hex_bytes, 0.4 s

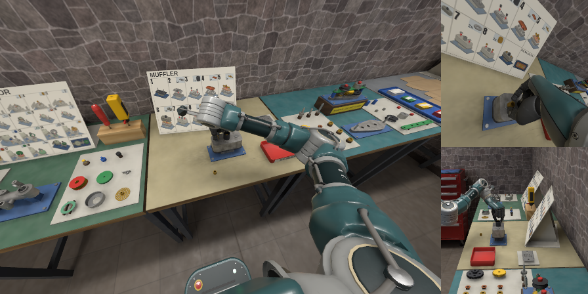R -15 436 445, -1 100 1, 25 -1 97, 7, tips 14 31 124, 15 63 125, 6 43 74, -10 41 66, -21 40 59. Base. Head -16 49. Camera 547, 0 75 66, 100 0 0

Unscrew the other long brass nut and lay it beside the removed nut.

800800800800800800F898167F580480E79E807800800800800800800800800800800800800800800
